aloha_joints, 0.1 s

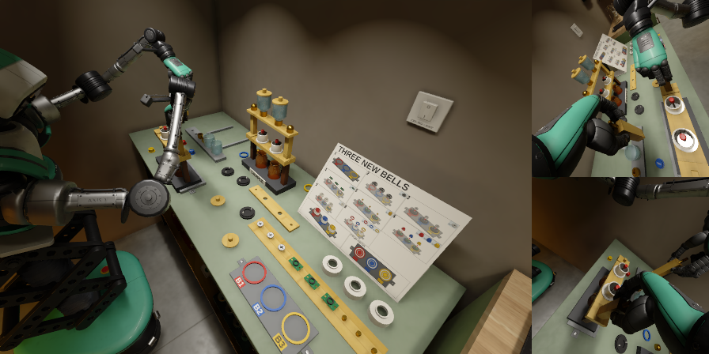R joints 88 27 -40 90 93 -100 -30, 524 -57 1009, 0 0 -100, 1 100 0, 18, tips 15 28 124, 23 60 125, 6 60 125, -10 42 56, -22 41 52. L joints 110 27 -55 65 95 -92 -25, 620 101 1083, 0 0 -100, -41 91 0, 18, tips 14 -30 124, 23 -62 125, 6 -63 125, -10 -43 56, -22 -41 51. Torso joints 150. Base. Camera 298 -860 1443, 49 61 -62, 80 -60 4
[1.911, 0.477, -0.968, 1.126, 1.660, -1.606, -0.435, 0.18, 0.014, -0.030, 0.124, 0.023, -0.062, 0.125, 0.006, -0.063, 0.125, -0.010, -0.043, 0.056, -0.022, -0.041, 0.051, 1.534, 0.467, -0.703, 1.563, 1.629, -1.739, -0.529, 0.18, 0.015, 0.028, 0.124, 0.023, 0.060, 0.125, 0.006, 0.060, 0.125, -0.010, 0.042, 0.056, -0.022, 0.041, 0.052, 0.150, 0.000, 0.000, 0.000]

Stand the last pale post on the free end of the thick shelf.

[1.902, 0.494, -0.962, 1.149, 1.667, -1.610, -0.437, 0.03, 0.016, -0.041, 0.121, 0.022, -0.057, 0.124, 0.006, -0.058, 0.123, -0.010, -0.043, 0.056, -0.021, -0.041, 0.051, 1.535, 0.467, -0.703, 1.563, 1.629, -1.739, -0.528, 0.03, 0.015, 0.036, 0.122, 0.023, 0.056, 0.124, 0.006, 0.056, 0.124, -0.011, 0.042, 0.056, -0.021, 0.041, 0.051, 0.150, 0.000, 0.000, 0.000]
